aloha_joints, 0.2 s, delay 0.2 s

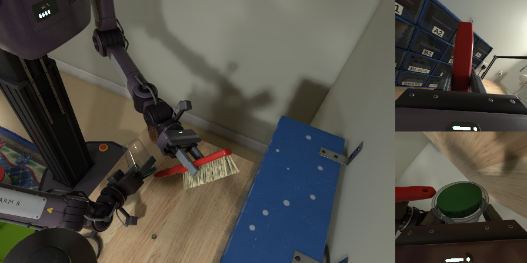R joints 38 50 -90 78 -10 52 -21, 409 -80 814, 1 98 -18, -64 -13 -76, 77. L joints 1 -3 -32 87 3 1 -154, 594 -90 949, 87 -49 -2, -42 -77 48, 36. Torso joints 783. Camera 718 -450 1546, -23 60 -77, 90 44 7
[0.009, -0.053, -0.555, 1.519, 0.047, 0.011, -2.689, 0.33, 0.666, 0.864, -1.562, 1.366, -0.177, 0.907, -0.369, 0.70, 0.783]

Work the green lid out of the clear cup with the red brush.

[0.013, -0.054, -0.555, 1.511, 0.045, 0.009, -2.686, 0.24, 0.667, 0.864, -1.561, 1.367, -0.175, 0.908, -0.370, 0.67, 0.783]
